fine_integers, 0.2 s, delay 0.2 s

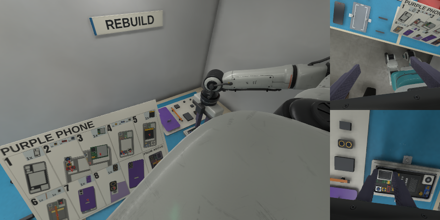R 254 -496 39, 0 0 -100, -92 39 0, 37. L 328 176 509, 0 0 -100, 0 -100 0, 128. Base. Head -51 44. Camera 122 -64 562, 45 -56 -69, -78 -63 0
25357,-49609,3919,-17330,26196,18,3651,32848,17649,50936,-31408,-9,7,12800,0,0,0,-8909,7680

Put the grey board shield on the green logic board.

25393,-49682,3550,-17335,26202,14,3445,32850,17643,50931,-31406,-8,8,12800,5,0,1,-8904,7678
